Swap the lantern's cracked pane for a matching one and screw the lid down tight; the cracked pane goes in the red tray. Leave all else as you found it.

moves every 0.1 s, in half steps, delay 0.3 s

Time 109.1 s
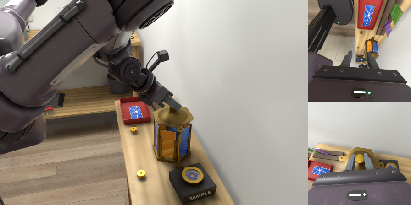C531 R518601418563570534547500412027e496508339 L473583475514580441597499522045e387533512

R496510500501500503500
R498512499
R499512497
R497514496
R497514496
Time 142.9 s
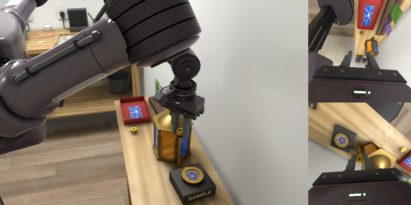C531 R521614399500600499423500564025e502518332 L473583475514580441597499522045e386533513

R499498497500586500500
R498498499500604500500
R498498499501608498500
R498498499501608498500
R498498499500608500500e506514501
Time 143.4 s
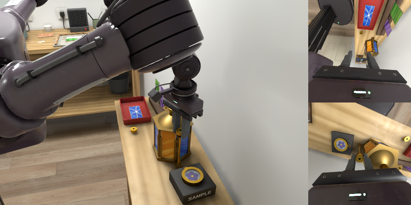C531 R521614399499600500448500586025e503520330 L473583475514580441597499522045e386533513

R498498499500608500500e499496506
R498498499500608500500e499496506
R498498499500608500500e502504501
R500498500500608500500e500498504
R500498500500608500500
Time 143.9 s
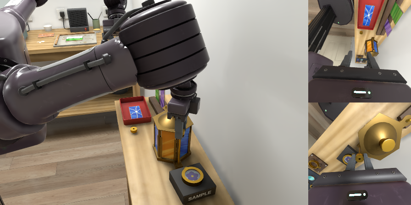C531 R521614399500600500546500589025e505524329 L473583475514580441597499522045e386533512

R500498500501608498500e503504504
R500498500501608498500e497494505
R500498500501608498500
R500498500501608498500e500500504
R500498500500608500500e498494508
